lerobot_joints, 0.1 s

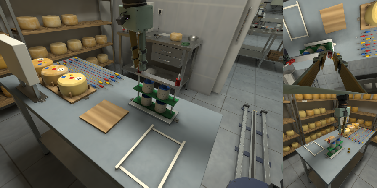R joints -15 45 78 -7 62 -52, 890 190 232, -5 -13 -99, 94 -34 0, 31. Torso joints 164. Base. Camera 529 717 496, 45 -70 -56, -82 -57 6
{"j1.pos": -15.0, "j2.pos": 44.6, "j3.pos": 78.3, "j4.pos": -7.4, "j5.pos": 62.1, "j6.pos": -51.7, "grip.pos": 18, "t1.pos": 164.4, "forward.pos": 0.0, "left.pos": 0.0, "turn_left.pos": 0.0}

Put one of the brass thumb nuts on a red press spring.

{"j1.pos": -14.6, "j2.pos": 43.6, "j3.pos": 78.1, "j4.pos": -7.1, "j5.pos": 62.9, "j6.pos": -52.3, "grip.pos": 18, "t1.pos": 164.4, "forward.pos": 0.0, "left.pos": -0.1, "turn_left.pos": 0.0}
